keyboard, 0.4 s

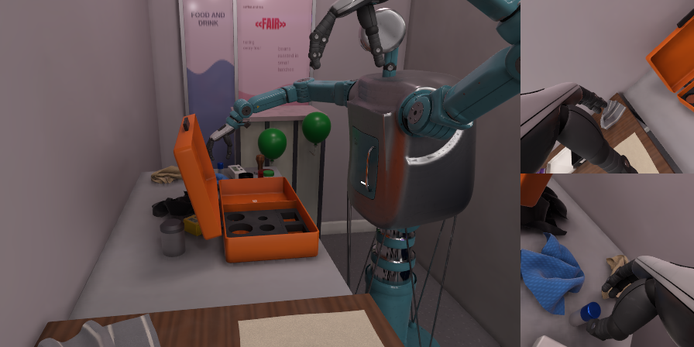R -168 438 1548, 0 100 0, -97 0 -22, 48, tips 15 15 124, 21 78 125, 4 78 125. L 153 24 701, 0 100 0, 99 0 15, 96, tips 15 12 123, 21 -106 124, 4 -106 125. Base. Camera 1340, 0 31 95, 100 0 0

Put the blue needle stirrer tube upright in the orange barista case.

R> f16 s1 x17 thumb 0 9 -1 index 0 -6 0 middle 0 -3 -1
